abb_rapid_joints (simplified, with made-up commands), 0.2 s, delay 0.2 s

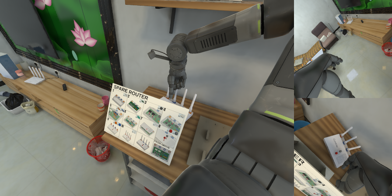R joints -4 132 -8 116 109 -64 80, 329 -424 281, -28 29 -91, 47 -79 -40, 21, tips 15 22 124, 15 72 125, 7 43 74, -10 40 66, -21 39 60. L joints 55 111 -19 125 101 -81 36, 296 418 425, 0 0 -100, -98 -17 0, 96, tips 15 12 123, 21 -106 124, 4 -106 125, -13 -107 122, -28 -104 102. Torso joints 319. Base. Head -39 40. Camera 67 -53 639, 58 -48 -66, -63 -77 1
T_ROB_R: MoveAbsJ [-4.1,132.0,-7.8,116.4,109.2,-63.8,80.4], v10, fine, tool0;
T_ROB_R: g_MoveTo 21.0;
T_ROB_R: Set_thumb [14.8,21.7,123.9];
T_ROB_R: Set_index [15.1,72.2,125.4];
T_ROB_R: Set_middle [6.6,43.3,74.0];
T_ROB_R: Set_ring [-10.0,40.4,66.1];
T_ROB_R: Set_little [-21.5,38.9,59.9];
T_ROB_L: MoveAbsJ [55.3,111.0,-18.7,124.9,101.1,-81.2,35.7], v10, fine, tool0;
T_ROB_L: g_MoveTo 96.0;
T_ROB_L: Set_thumb [15.1,12.0,123.1];
T_ROB_L: Set_index [21.1,-105.7,124.2];
T_ROB_L: Set_middle [4.0,-106.2,125.3];
T_ROB_L: Set_ring [-12.5,-106.9,121.5];
T_ROB_L: Set_little [-28.1,-104.4,102.2];
Set_torso [319.0];
Set_base [0.0,0.0,0.0];
Set_head [-39.3,40.1];

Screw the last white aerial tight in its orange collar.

T_ROB_R: MoveAbsJ [-2.6,131.6,-5.6,118.1,113.8,-68.2,87.6], v50, fine, tool0;
T_ROB_R: g_MoveTo 21.6;
T_ROB_R: Set_thumb [14.9,21.6,123.9];
T_ROB_R: Set_index [15.1,72.0,125.4];
T_ROB_R: Set_middle [6.6,43.4,73.5];
T_ROB_R: Set_ring [-10.1,40.5,66.2];
T_ROB_R: Set_little [-21.2,38.9,59.9];
T_ROB_L: MoveAbsJ [55.1,110.9,-18.6,124.8,101.0,-81.2,35.7], v10, fine, tool0;
Set_base [-0.1,-0.1,0.0];
